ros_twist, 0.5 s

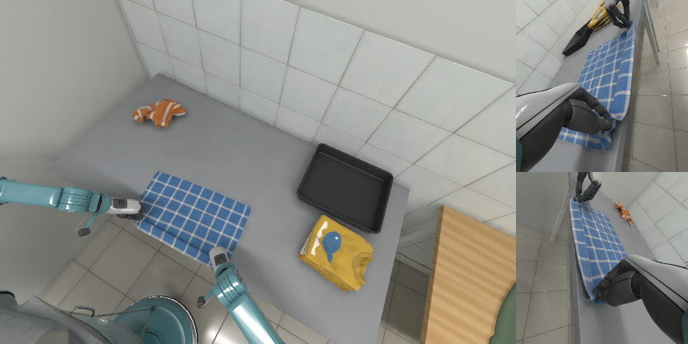R 463 -180 819, -3 -3 -100, 67 74 -4, 0, tips 9 45 124, 20 49 125, 5 52 127. L 462 174 818, -4 3 -100, -70 71 5, 0, tips 17 -42 125, 22 -55 127, 3 -46 124. Base. Camera 397 -289 1692, 45 16 -88, 45 -89 7

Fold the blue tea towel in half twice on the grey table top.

right_twist: {linear: {x: 0.068, y: 0.003, z: 0.108}, angular: {x: 0.10, y: -0.08, z: 0.01}}
right_gripper: {position: 0.000}
right_thumb: {thumb_x: 0.000, thumb_y: 0.000, thumb_z: 0.000}
right_index: {index_x: 0.000, index_y: 0.000, index_z: 0.000}
right_middle: {middle_x: 0.000, middle_y: 0.000, middle_z: 0.000}
left_twist: {linear: {x: 0.068, y: 0.002, z: 0.094}, angular: {x: -0.09, y: -0.10, z: 0.00}}
left_gripper: {position: 0.000}
left_thumb: {thumb_x: 0.000, thumb_y: 0.000, thumb_z: 0.000}
left_index: {index_x: 0.000, index_y: 0.000, index_z: 0.000}
left_middle: {middle_x: 0.000, middle_y: 0.000, middle_z: 0.000}
cmd_vel: {linear: {x: 0.000, y: 0.000}, angular: {z: 0.000}}
